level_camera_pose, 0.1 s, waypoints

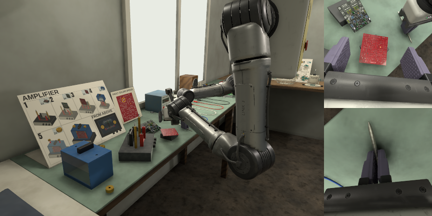R 127 445 1114, 1 100 0, -81 0 -59, 5. L 43 337 953, -14 53 84, 99 0 17, 94. Base. Camera 1209, 0 29 96, 100 0 0
R532611529501600500419500441005 L511584488486553584599500517094 B500500500

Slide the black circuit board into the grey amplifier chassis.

R532612529500600500419500441000 L511584488486553583599500517094
